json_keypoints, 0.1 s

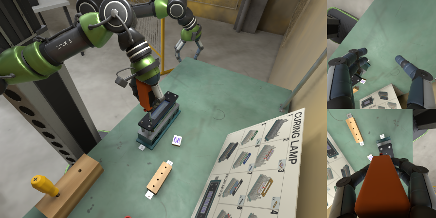R 424 -114 251, 1 3 -100, -85 52 0, 36, tips 0 -26 144, 12 27 146, -12 27 146. L 512 263 191, -2 -1 -100, 93 37 -2, 63, tips 0 40 145, 12 -39 146, -12 -39 146. Base. Camera 542 -471 622, -13 66 -74, 98 20 1
{"right": {"points": [422.0, -117.5, 371.3, 447.5, -128.6, 251.2, 399.8, -99.4, 251.4], "thumb": [0.0, -25.9, 144.1], "index": [11.5, 27.2, 145.9], "middle": [-11.5, 27.0, 146.1]}, "left": {"points": [514.2, 263.8, 311.0, 550.1, 278.5, 190.1, 473.4, 247.5, 191.9], "thumb": [0.0, 40.5, 145.0], "index": [11.5, -39.4, 146.5], "middle": [-11.5, -39.4, 146.5]}, "base": [0.0, 0.0, 0.000]}

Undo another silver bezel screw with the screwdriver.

{"right": {"points": [421.2, -118.4, 362.3, 440.1, -125.7, 242.2, 405.0, -104.2, 242.5], "thumb": [0.0, -3.5, 136.4], "index": [11.5, 8.8, 140.8], "middle": [-11.5, 8.8, 140.8]}, "left": {"points": [514.4, 263.6, 310.6, 550.5, 278.5, 189.8, 473.5, 247.4, 191.5], "thumb": [0.0, 40.8, 145.1], "index": [11.5, -39.6, 146.3], "middle": [-11.5, -39.6, 146.3]}, "base": [-0.1, 0.0, 0.000]}
